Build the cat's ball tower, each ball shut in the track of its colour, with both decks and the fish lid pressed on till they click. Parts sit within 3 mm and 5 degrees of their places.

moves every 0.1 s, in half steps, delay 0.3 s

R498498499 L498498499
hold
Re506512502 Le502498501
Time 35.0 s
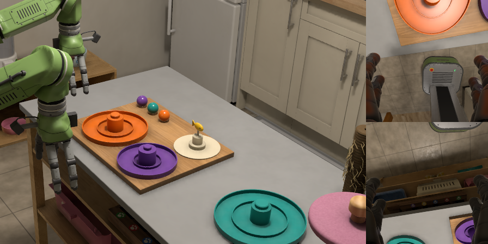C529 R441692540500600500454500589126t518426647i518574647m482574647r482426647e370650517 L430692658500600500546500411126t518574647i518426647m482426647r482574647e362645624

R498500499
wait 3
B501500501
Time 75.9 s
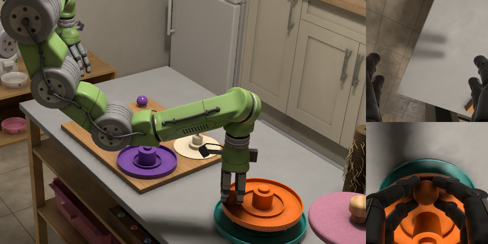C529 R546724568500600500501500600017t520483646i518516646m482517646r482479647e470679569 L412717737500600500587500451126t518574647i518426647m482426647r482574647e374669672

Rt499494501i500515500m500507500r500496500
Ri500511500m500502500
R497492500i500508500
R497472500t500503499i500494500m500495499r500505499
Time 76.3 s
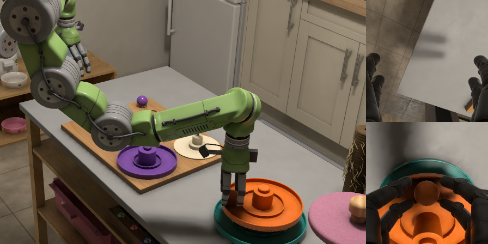C529 R545724568500600500501500600041t519471646i518528646m482528646r482470646e470679569 L412717737500600500587500451126t518574647i518426647m482426647r482574647e374669672

R492448503501498499500t500504499i500491500m500494499r500506499
R471426511500492500500t500499500i500494500m500499500r500501500
R445422523500486500500t500492501i500504501m500508501r500492501
R419440536500478500500t500489501i500508501m500512501r500488501
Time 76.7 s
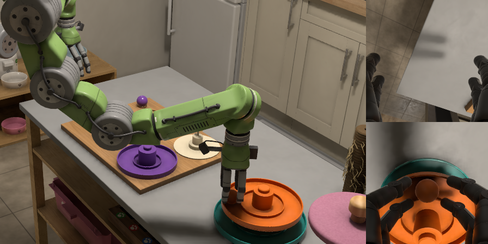C529 R545721569500600500500500600045t518472646i518533646m482527646r482473646e470678569 L412717737500600500587500451126t518574647i518426647m482426647r482574647e374669672

R404464546500472503500t500492500
R400482556500470503500i500504500m500506500
R403494565500470503500
R410506575500470503500
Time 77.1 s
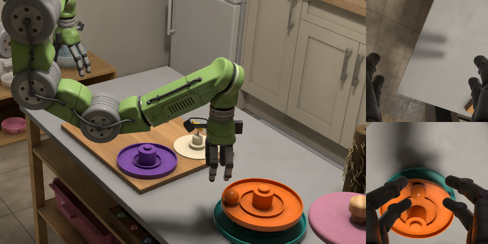C529 R533707574502600500488500599054t518465647i518535647m482533646r482466647e463674570 L412717737500600500587500451126t518574647i518426647m482426647r482574647e374669672

R420514581500470503500
R429522587500470503500
R433526591500470503500
R432528592500470503500
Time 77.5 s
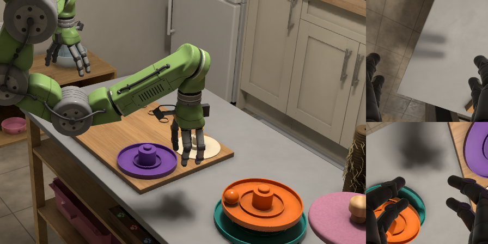C529 R514706589501600500468501595059t518462647i518537647m482537646r482463647e445672573 L412717737500600500587500451126t518574647i518426647m482426647r482574647e374669672

R433528591501470501500
R434526589501470501500
R440524584501472501500
R452518565501480501500
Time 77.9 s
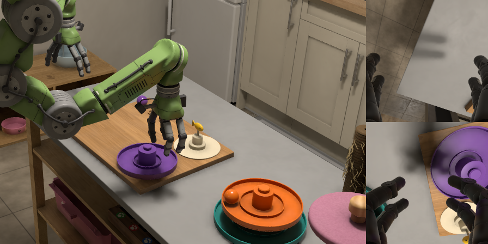C529 R501711608501600499448501586059t518462647i518537647m482537646r482463647e437676574 L412717737500600500587500451126t518574647i518426647m482426647r482574647e374669672

R467514543503486503500
R484506520
hold
hold
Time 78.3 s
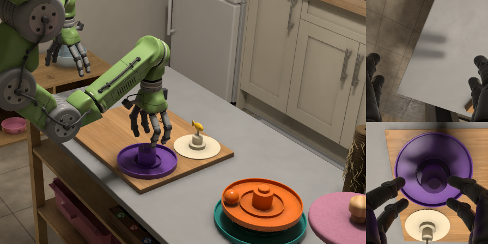C529 R490716623501600499435501576059t518462647i518537647m482537646r482463647e435680576 L412717737500600500587500451126t518574647i518426647m482426647r482574647e374669672

hold
hold
hold
R500500500
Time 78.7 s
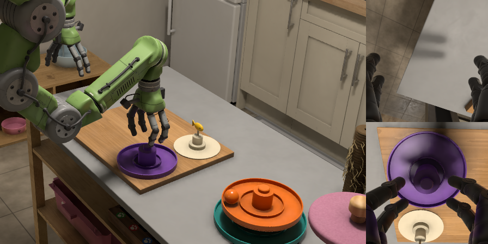C529 R489717625500600500433500574059t518462647i518537647m482537646r482463647e435681577 L412717737500600500587500451126t518574647i518426647m482426647r482574647e374669672

hold
hold
R499500499
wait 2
R499512499
R499530499t500501500i500499500m500499500r500501500e496514496
R499546499t500505500i500495500m500495500r500505500e494520494 Le501498501
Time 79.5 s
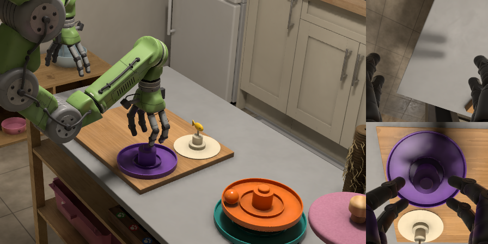C529 R489717625500600500433500574059t518462647i518537647m482537646r482463647e435681577 L412717737500600500587500451126t518574647i518426647m482426647r482574647e374669672

R500552497501500499500
R500544497t500505500i500495500m500495500r500505500
R499532499t500505500i500495500m500495500r500505500
R499520499t500505500i500495500m500495500r500505500
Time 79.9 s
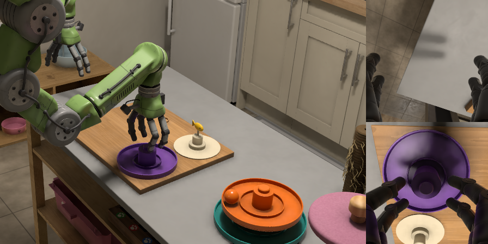C529 R489723625499600500433500574056t518464647i518536647m482536646r482464647e434683576 L412717738500600500587500451126t518574647i518426647m482426647r482574647e374669672

R499510499t500505500i500494500m500495500r500506500
R499504499t500505500i500494500m500495500r500506500
Rt500502500i500494500m500495500r500506500
Rt500499500i500499500m500495500r500501500
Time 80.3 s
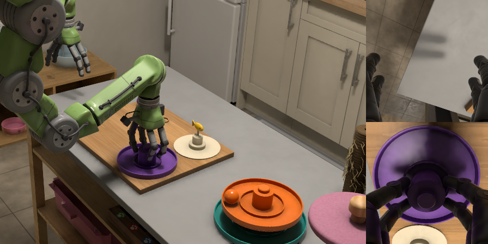C529 R489730625500600500433500574045t518470647i518531647m482531646r482469647e433687575 L412717737500600500587500451126t518574647i518426647m482426647r482574647e374669672

Rt500510497i500486495m500487496r500515495
Rt500524491i500468486m500470487r500533486
R503484497t500527489i500463483m500465484r500538482
R507460496
R531446482500506500500t500526489i500462482m500464483r500538481
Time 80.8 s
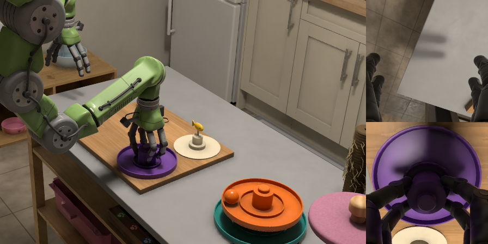C529 R489731625500600500433500574036t518473646i518526647m482525647r482474647e433687575 L412717737500600500587500451126t518574647i518426647m482426647r482574647e374669672

R560444466500516500500i500461481m500463482e534464516 Le501502501
R584448455500522500500t499529486i500457476m500459477r500543476
R592452452500524500500t499532484i500453472m500455474r500547472
R595456449499524499500t499533484
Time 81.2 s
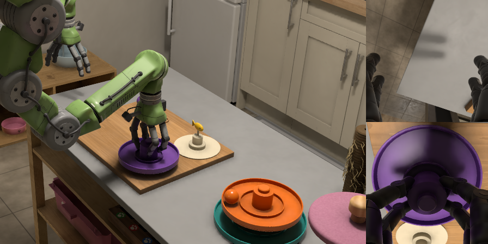C529 R491725624500600500434500575032t519476646i518524646m482524646r482476646e435685576 L412717737500600500587500451126t518574647i518426647m482426647r482574647e374669672

R596454451499524499500
R595456449499524499500
R592458449499524499500
R590460445499524499500
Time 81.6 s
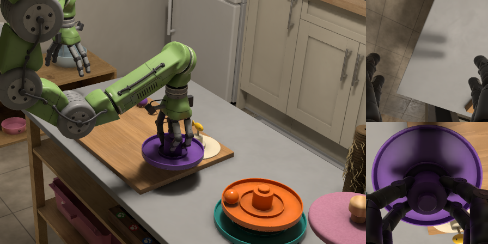C529 R507716616500600501446499584031t519477645i518524646m482524646r482477646e446677579 L412717737500600500587500451126t518574647i518426647m482426647r482574647e374670672

R590464440500524497500
R587472434500526497500
R586478430500526497500
R583484424500524497500
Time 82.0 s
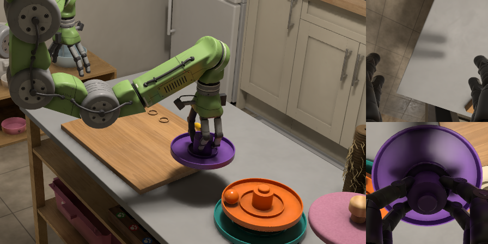C529 R527707605499600500461500592031t519477645i518524646m482524646r482477646e461670580 L412717737500600500587500451126t518574647i518426647m482426647r482574647e374670672

R580488419500524497500
R573496417499524499500
R569500416499524499500
R556504429500520497500
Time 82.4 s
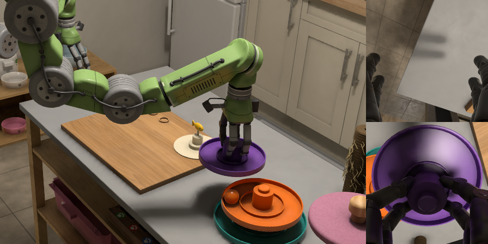C529 R548702589500600500481500598031t519477645i518524646m482524646r482477646e476664577 L412717737500600500587500451126t518574647i518426647m482426647r482574647e374670672

R538502448500514497500
R519502471500508497500
hold
Ri501453472m501455473r501546472
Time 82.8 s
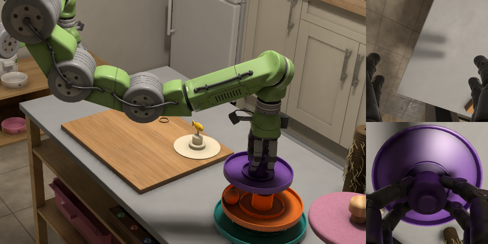C529 R563702572499600500497500600031t519477645i518524646m482524646r482477646e489659570 L412717737500600500587500451126t518574647i518426647m482426647r482574647e374670672

R496496502
hold
hold
hold
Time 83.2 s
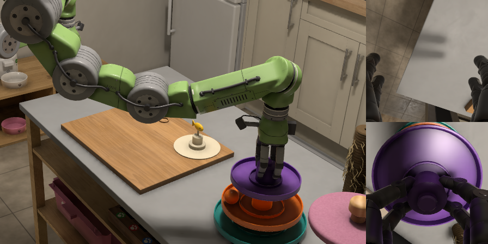C529 R566703568500600500500500600031t519477645i518524646m482524646r482477646e491658568 L412717737500600500587500451126t518574647i518426647m482426647r482574647e374670672

hold
R494496500
hold
hold
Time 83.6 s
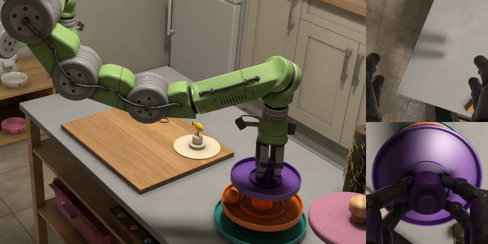C529 R566703568500600500500500600031t519477645i518524646m482524645r482477646e490658568 L412717737500600500587500451126t518574647i518426647m482426647r482574647e374670672

hold
R497510500
R499522499
R499524499
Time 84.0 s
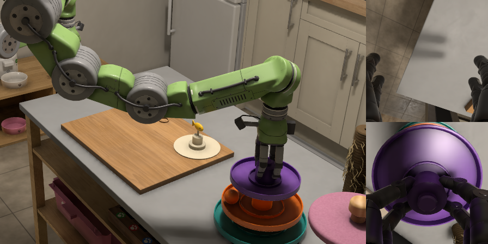C529 R566703568500600500500500600031t519477645i518524646m482524645r482477646e490659568 L412717737500600500587500451126t518574647i518426647m482426647r482574647e374670672

R496516499
R494512500
R497510500
R497512500t499532484i501453472m501455473r501546472
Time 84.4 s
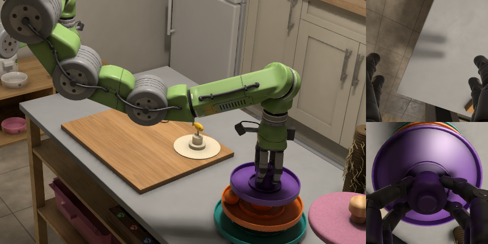C529 R566708568500600500500500600031t519477645i518524646m482524645r482477646e490660568 L412717737500600500587500451126t518574647i518426647m482426647r482574647e374670672

R497514500i501453472m501455473r501546472
R497520500i501453472m501455473r501546472
R496528499i501453472m501455473r501546472
R497538500i501453473m501455473r501546472
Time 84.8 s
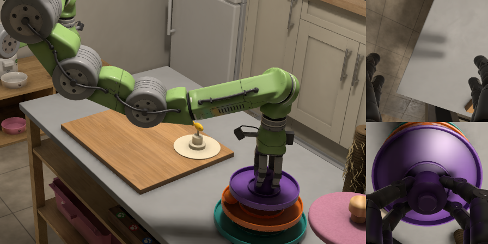C529 R566711568500600500500500600031t519477645i518524646m482524645r482477646e490661568 L412717737500600500587500451126t518574647i518426647m482426647r482574647e374670672

R497546500
R497546500
R497542500
R497530500
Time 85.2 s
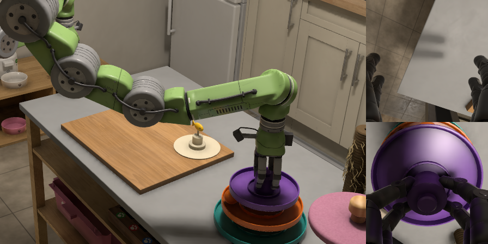C529 R566711568502600500500500600031t519477645i518524645m482523645r482477646e490662568 L411717737500600500587500451126t518574647i518426647m482426647r482574647e374669672

R496514499
R496500499
R497488500
R497486500
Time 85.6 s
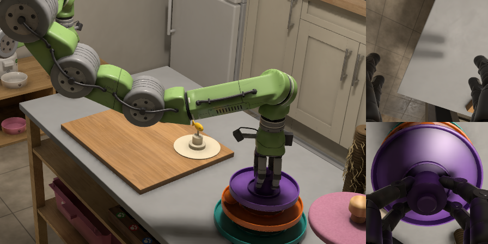C529 R566711568501600500500500600031t519477645i518524645m482523645r482477646e490661568 L411717737500600500587500451126t518574647i518426647m482426647r482574647e374669672

hold
hold
hold
R497492500t499525489i500462482m500464483r500537482
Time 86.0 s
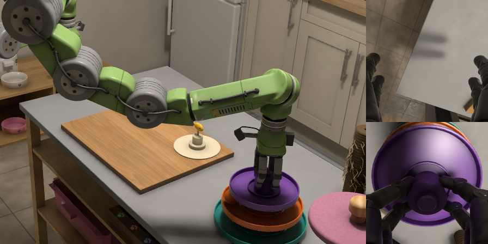C529 R566711568499600500500500600031t519477645i518524646m482523645r482477646e490662568 L412717737500600500587500451126t518574647i518426647m482426647r482574647e374670672

R497496500t500509497i500486496m500487496r500514496
Rt500499500i500500501m500500501r500500501
R497490500t500499500i500501500m500501500r500499500
R497472500t500499500i500501500m500501500r500499500
R496450502t500501499i500499499m500499499r500502499
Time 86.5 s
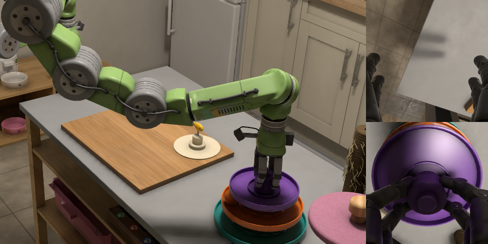C529 R566711568500600500500500600032t519476645i518525646m482524646r482476646e489662568 L412717737500600500587500451126t518574647i518426647m482426647r482574647e374670672

R490422510r500502499
R484410526500498500500r500502499
R473428557501488499500t499500501i500501500m500501500r500499500
R461456587501478499500t499499501r500498500
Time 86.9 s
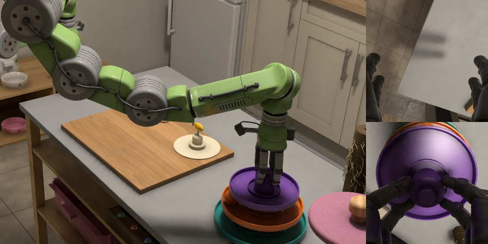C529 R566706568500600500500500600038t520473646i518527647m482526646r482474647e490660568 L412717737500600500587500451126t518574647i518426647m482426647r482574647e374670672

R455478603503476497500t499498502m500502501
R452490606504476498500t500498501
R452496606504476498500
R450496605503476497500
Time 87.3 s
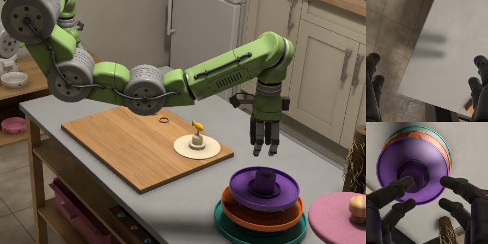C529 R562691579503600501492499600036t519474646i518526646m482526646r482474646e488655573 L412717737500600500587500451126t518574647i518426647m482426647r482574647e374670672

R449498603503476497500
R449502603504476498500r500499501
R446506600504476498500
R445508599503478497500
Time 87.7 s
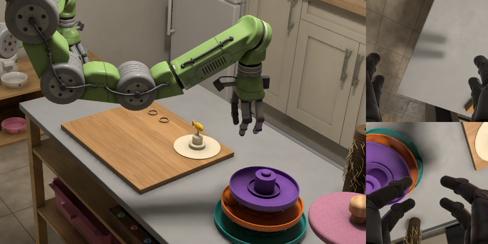C529 R553689601505600503476498597038t519473647i518527646m482527646r482473646e480658582 L412717737500600500587500451126t518574647i518426647m482426647r482574647e374670672

R442512596503478497500
R440516595504476496500
R437520592504476496500
R434524589506476497500
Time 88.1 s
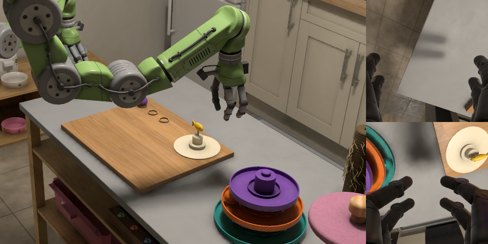C529 R542691623506600506459497591038t519473647i518527646m482527646r482472647e474661590 L412717737500600500587500451126t518574647i518426647m482426647r482574647e374670672

R433526588504476498500
R434528587503478497500
R434530587504478496500
R434530584504476496500
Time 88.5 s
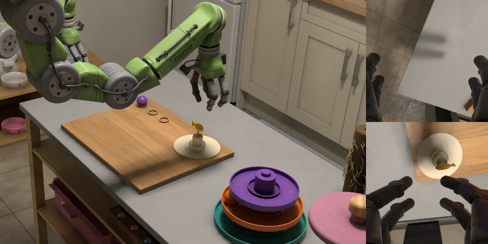C529 R530695643508599509444497583038t519473647i518527646m482527646r482472647e467666597 L412717737500600500587500451126t518574647i518426647m482426647r482574647e374670672

R433530585504476496500
R433530585504478496500
R433530585506478497500
R434528584506478497500
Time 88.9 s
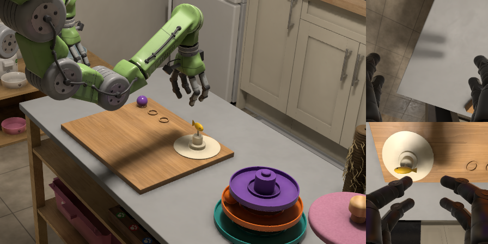C529 R518701659509599512433497574038t519473647i518527646m482527646r482472647e461671604 L412717737500600500587500451126t518574647i518426647m482426647r482574647e374670672

R434528584504476496500
R433530585504476496500
R434532584506476497500
R436530582506478497500
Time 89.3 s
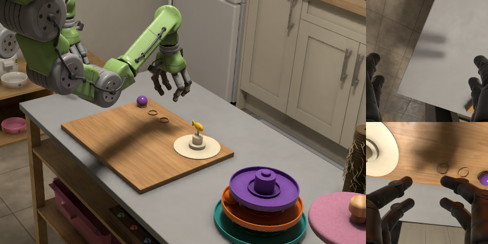C529 R502708680509598516420498560038t519473647i518527646m482527646r482472647e455673611 L412717737500600500587500451126t518574647i518426647m482426647r482574647e374670672

R436528582504478496500
R440526578504478496500
R452520562506482497500
R466514542504488498500
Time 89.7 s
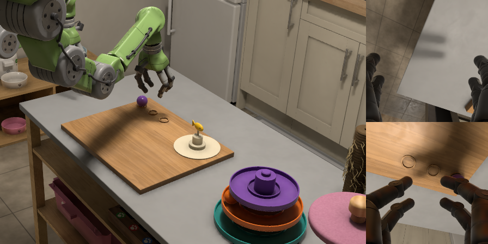C529 R489715699509598519411499546038t519473647i518527646m482527646r482472647e450671619 L412717738500600500587500451126t518574647i518426647m482426647r482574647e374670672

R484506520
Re499470501
Re501476496
Re501478496
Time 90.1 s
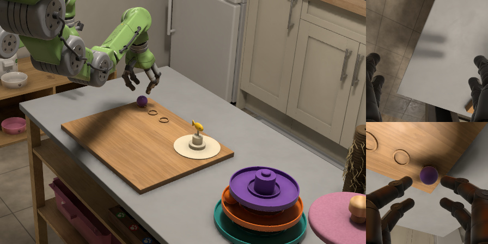C529 R478720713508597521406500534038t519473647i518527646m482527646r482472647e447667627 L412717738500600500587500451126t518574647i518426647m482426647r482574647e374670672

Re500474497
hold
R501498496
R503498494
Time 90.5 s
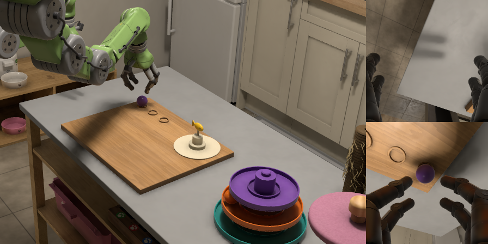C529 R478720714508597522406500534038t519473647i518527646m482527646r482472647e447666627 L412717737500600500587500451126t518574647i518426647m482426647r482574647e374670672

hold
hold
hold
R500516497
R501532499
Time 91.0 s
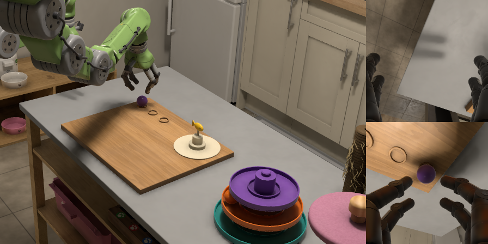C529 R478720713508597522406500534038t519473647i518527646m482527646r482472647e447667627 L412717738500600500587500451126t518574647i518426647m482426647r482574647e374670672

R501542499
R501540499
R500538494
R501526496t500503500i500498501m500497500r500504500
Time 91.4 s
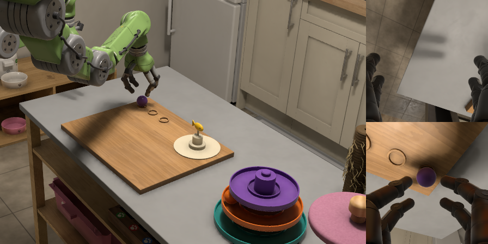C529 R478724713508597522406500534038t519473647i518527646m482527646r482472647e447667627 L412717738500600500587500451126t518574647i518426647m482426647r482574647e374670672

R500514497t500505500i500496501m500495500r500506500
R500506497t500505500
R498504496t500505500i500495500m500495500r500506500
R500504497t500505500i500494500m500495500r500506500
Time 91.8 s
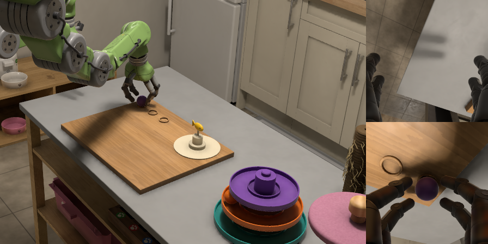C529 R478732713508597522406500534037t519473647i518527646m482527646r482473647e447667627 L412717738500600500587500451126t518574647i518426647m482426647r482574647e374670672

R500502497t500505500i500494500m500495500r500506500
Rt500505500i500494500m500495500r500506500
Rt500505500i500494500m500495500r500501500
Rt500502499i500496498m500497499r500505498
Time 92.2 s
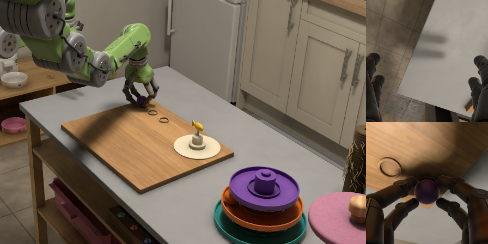C529 R478733713508597522406500534025t519480647i518521647m482521646r482480647e447667627 L412717738500600500587500451126t518574647i518426647m482426647r482574647e374670672

Rt500505498i500491496m500492497r500510496
Rt499506497i500490495m500491496r500512495
R500496497i500491497
R501478493r500511496
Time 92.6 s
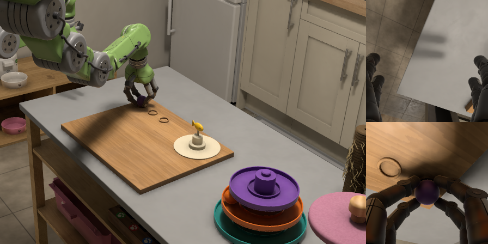C529 R479733713508597522406500534018t519483647i518518648m482518647r482482648e447668627 L412717738500600500587500451126t518574647i518426647m482426647r482574647e374670672

R504458484
R517452456499508501500t500506498i500490497m500491497
R528460424497518503500t500507497i500489496m500489496r500512495
R536466404497524503500i500487495m500488495r500514495
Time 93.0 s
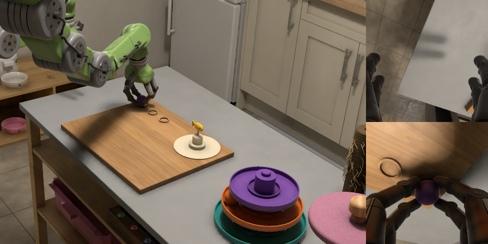C529 R479732713508597522406500534016t518484646i518517646m482517646r482484646e447668626 L412717738500600500587500451126t518574647i518426647m482426647r482574647e374670672

R538470399496524504500t500508497m500487495
R540474397496524504500
R538476399496524504500m500488496
R538476399496524504500
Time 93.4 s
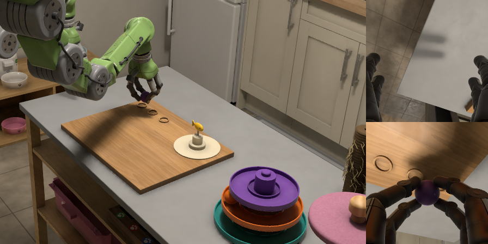C529 R483723700509597521410499543016t519485646i518516646m482517646r482484646e447674617 L412717738500600500587500451126t518574647i518426647m482426647r482574647e374670672

R538474399494524506500
R538474399494524506500
R540474400496524504500
R540474400494524503500
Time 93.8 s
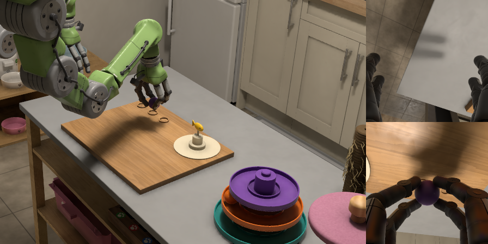C529 R491718679509598518419497558015t519485646i518516646m482517646r482484646e448680604 L412717737500600500587500451126t518574647i518426647m482426647r482574647e374670672

R538474399494524503500
R540476397494524506500
R541476398494524506500
R543476400496524504500
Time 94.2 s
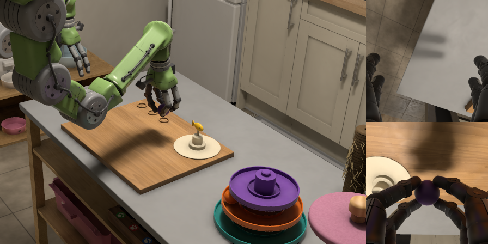C529 R498713661509598515428496569015t519485646i518516646m482517646r482484646e448681595 L412717737500600500587500451126t518574647i518426647m482426647r482574647e374670672

R544478398494524503500
R545482400496524504500
R548484400496524504500
R551484402496524504500
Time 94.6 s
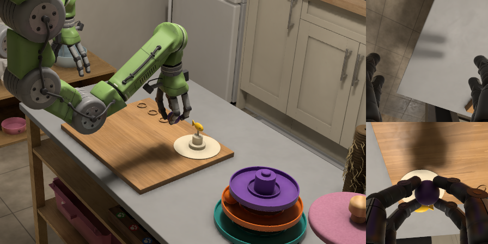C529 R508708638508599511443495582015t519485646i518516646m482517646r482484646e449680587 L412717737500600500587500451126t518574647i518426647m482426647r482574647e374670672

R553486401493524504500
R555488404494524503500
R556490407496524504500
R558490406496524504500
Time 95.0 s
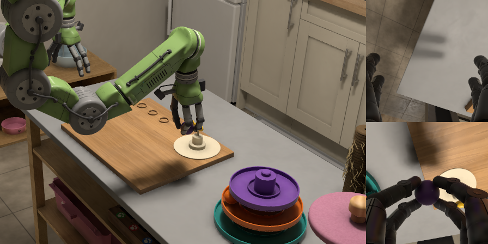C529 R517704617506599508458495591015t519485646i518516646m482517646r482484646e451676581 L412717737500600500587500451126t518574647i518426647m482426647r482574647e374670672

R558494406494524503500
R561494409496524502500
R563496411496524502500
R561498412496524502500
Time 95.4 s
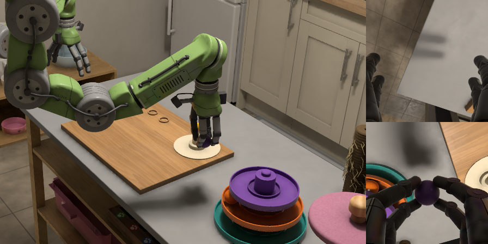C529 R528702600503600505472496596015t519485646i518516646m482517646r482484646e459671577 L412717737500600500587500451126t518574647i518426647m482426647r482574647e374670672

R557498419496522502500
R545498435499516501500
R530496457497512500500
R514496477
